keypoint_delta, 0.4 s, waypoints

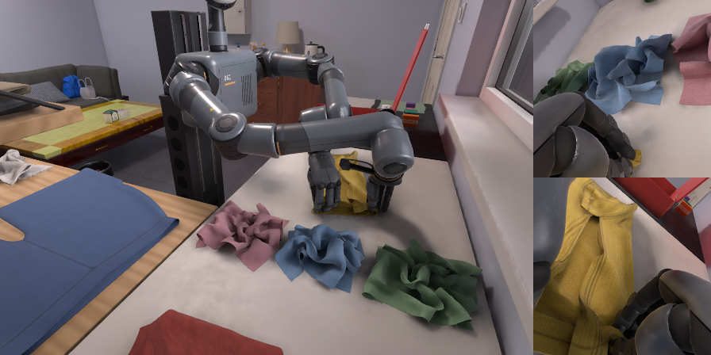R 274 421 629, 0 100 -1, 40 1 92, 0, tips 17 42 121, 24 57 124, 6 58 124, -13 54 121. L 133 422 639, -1 100 0, -25 0 97, 0, tips 16 -45 120, 24 -57 124, 6 -58 123, -13 -55 121. Base. Camera 1199, 0 47 88, 100 0 0

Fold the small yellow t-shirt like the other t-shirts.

R501485500498500500498500500t505528485i498481492m500492496r500500500 L501485504498500502498500502t505475486i498519492m500508497r500501500 B499500500
